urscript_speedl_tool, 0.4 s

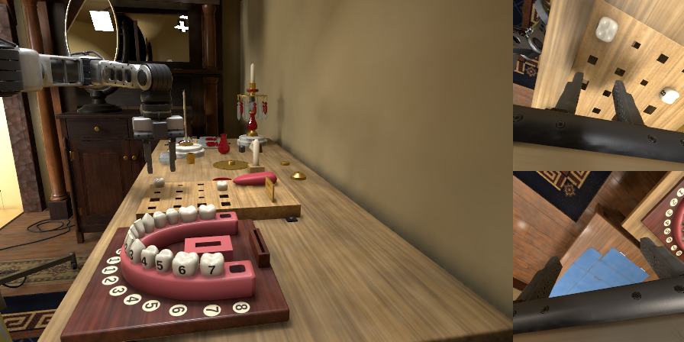R -328 10 202, 0 100 0, 46 0 89, 110. L -229 199 760, 1 100 0, 93 0 37, 42. Base. Camera 298, 0 26 97, 100 -1 0

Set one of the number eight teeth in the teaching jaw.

speedl(in_tool([0.000, 0.000, 0.000, 0.00, 0.00, 0.00]), a=5) # right
rq_move(0) # right
speedl(in_tool([0.135, -0.010, 0.038, 0.00, 0.00, 0.43]), a=5) # left
rq_move(158) # left
set_base([0.000, 0.000, 0.000])
